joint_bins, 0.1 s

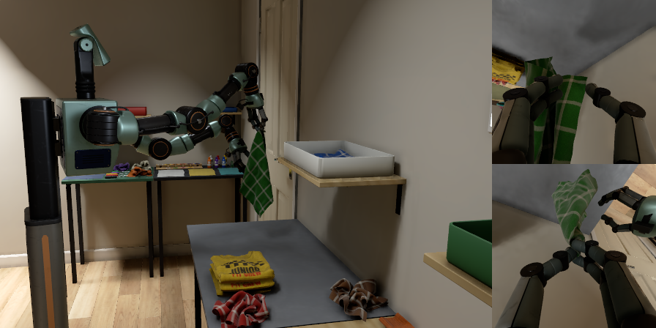R joints 86 -16 43 -2 -110 -88, 715 -68 1240, 32 7 -95, -20 98 0, 0, tips 0 -4 144, 12 5 146, -12 4 147. L joints 59 -8 54 27 -93 -146, 717 34 1050, 24 -55 -80, 93 36 2, 31, tips 0 25 145, 12 -23 146, -12 -24 147. Torso joints 731. Base. Camera -137 -1629 1413, 44 88 -18, 89 -45 1

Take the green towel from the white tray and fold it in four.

125 127 131 129 128 137 0 128 128 128 128 128 128 128 128 128 126 128 128 130 131 129 63 128 128 128 128 128 128 128 128 128 128 128 128 128
